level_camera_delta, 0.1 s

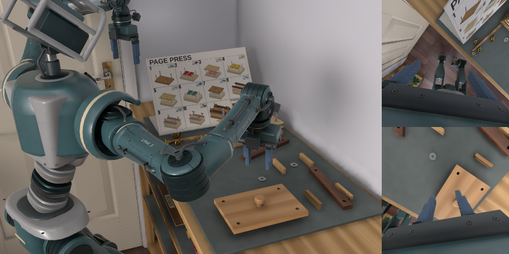R 159 566 955, 8 98 16, 89 0 -46, 46. L -251 397 1444, 0 100 0, 73 0 -69, 110. Base. Camera 708, -2 43 90, 100 4 0

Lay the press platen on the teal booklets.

R499508458501492499500 L500500500 B500500500
